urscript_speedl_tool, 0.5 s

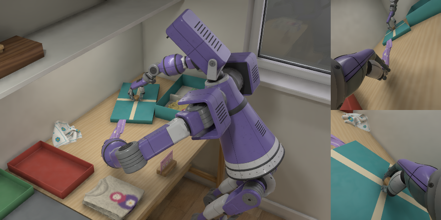R -167 1242 1982, -3 100 -2, -100 -3 10, 15, tips 16 35 122, 22 62 124, 4 69 124, -12 62 122. L -246 1249 1483, -5 97 24, 21 24 -95, 0, tips 14 -54 121, 24 -61 128, 4 -40 122, -13 -47 122. Base. Camera 1281, 0 55 83, 100 0 0

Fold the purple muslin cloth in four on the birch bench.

speedl(in_tool([0.000, 0.000, -0.006, 0.00, 0.00, 0.00]), a=5) # right
rq_move(255) # right
set_thumb([0.000, 0.000, 0.000]) # right
set_index([0.000, 0.000, 0.000]) # right
set_middle([0.000, 0.000, 0.000]) # right
set_ring([0.000, 0.000, 0.000]) # right
speedl(in_tool([0.001, 0.000, 0.007, 0.00, 0.00, 0.00]), a=5) # left
rq_move(254) # left
set_thumb([0.000, 0.000, 0.000]) # left
set_index([0.000, 0.000, 0.000]) # left
set_middle([0.000, 0.000, 0.000]) # left
set_ring([0.000, 0.000, 0.000]) # left
set_base([0.000, 0.000, 0.000])
